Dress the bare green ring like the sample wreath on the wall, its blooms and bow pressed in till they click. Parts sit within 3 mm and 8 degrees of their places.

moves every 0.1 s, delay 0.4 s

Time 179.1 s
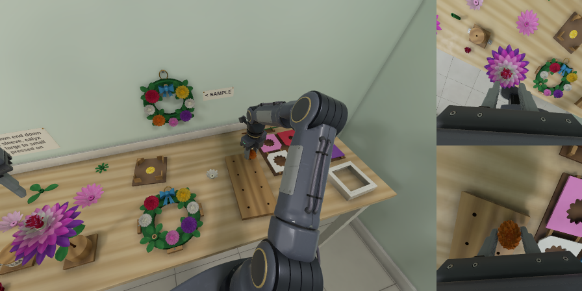C546 R539668397500600500580500560043e557566335 L386598302500600500578500563036e418537230

R461495464e491486487
R460499463
R459499463
R460499463500500500497
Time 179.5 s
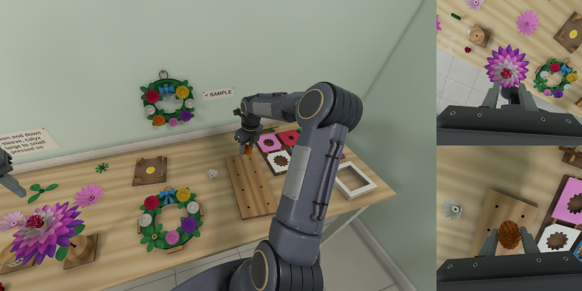C546 R528654387500600500580500560042e555555326 L386598302500600500578500563036e418537230

R460500462500500500496
R460500462500500500508
R460499463
R460499463499500501508
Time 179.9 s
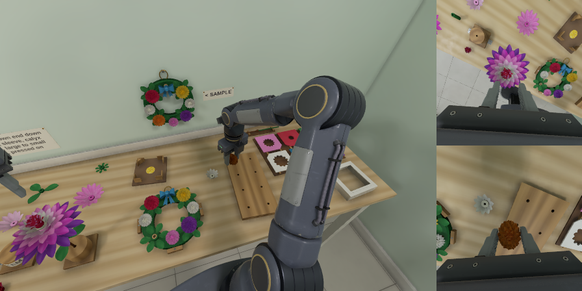C546 R511654373501600500580499560042e550550321 L386598302500600500578500563036e418537230

R460499463
R461500463
R461500463
R460499463
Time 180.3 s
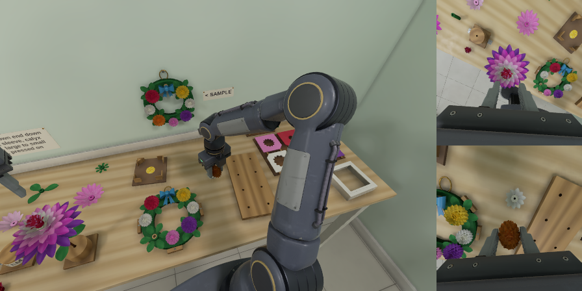C546 R494654357501600500580500560040e543547319 L386598302500600500578500563036e418537230

R460499463e475501501
R460499462e472502501
R461500463500500500500e470503499
R459499463e468503497
